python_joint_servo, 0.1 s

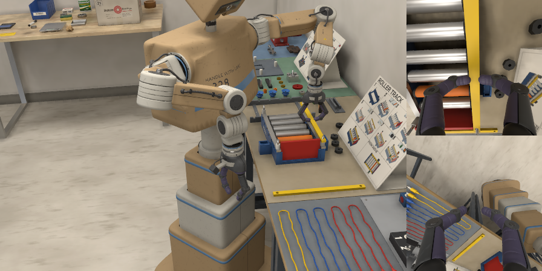R joints 118 48 -123 119 -70 10 -12, 342 -327 186, 0 0 -100, -98 18 0, 27, tips 0 -22 146, 0 21 147. L joints 100 61 -125 131 -68 -13 19, 252 359 91, -2 1 -100, 73 68 0, 12, tips 0 15 130, 0 -14 130. Torso joints 575. Base. Camera 964 -1164 995, -57 65 -50, 77 63 -5
right.servo_j([2.054, 0.834, -2.155, 2.072, -1.226, 0.167, -0.212])
right.gripper.move(0.027)
right.move_thumb(0.000, -0.022, 0.146)
right.move_index(0.000, 0.021, 0.147)
left.servo_j([1.740, 1.057, -2.175, 2.281, -1.179, -0.227, 0.333])
left.gripper.move(0.012)
left.move_thumb(0.000, 0.015, 0.130)
left.move_index(0.000, -0.014, 0.130)
torso.move(0.575)
base.move(0.000, 0.000, 0.000)

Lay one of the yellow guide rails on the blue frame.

left.servo_j([1.735, 1.061, -2.176, 2.285, -1.173, -0.241, 0.330])
left.gripper.move(0.000)
left.move_thumb(0.000, 0.002, 0.122)
left.move_index(0.000, 0.003, 0.121)
